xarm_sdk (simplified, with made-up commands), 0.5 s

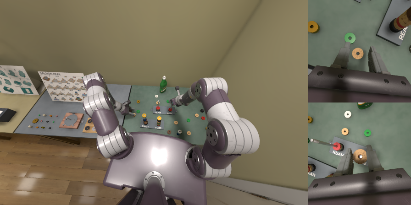R 489 -51 182, 44 30 -84, 58 -82 1, 33. L 377 277 65, 20 -53 -82, -94 -34 -1, 44. Base. Camera 10 14 915, 51 9 -86, 18 -98 0
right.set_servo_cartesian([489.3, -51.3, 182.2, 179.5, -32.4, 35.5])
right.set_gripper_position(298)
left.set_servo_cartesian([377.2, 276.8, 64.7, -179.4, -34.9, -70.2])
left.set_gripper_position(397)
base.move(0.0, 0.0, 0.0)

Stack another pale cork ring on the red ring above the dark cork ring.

right.set_servo_cartesian([489.0, -51.9, 171.8, 179.5, -32.4, 35.5])
right.set_gripper_position(245)
left.set_servo_cartesian([377.3, 276.8, 64.7, -179.4, -34.9, -70.3])
base.move(-0.1, 0.0, 0.0)
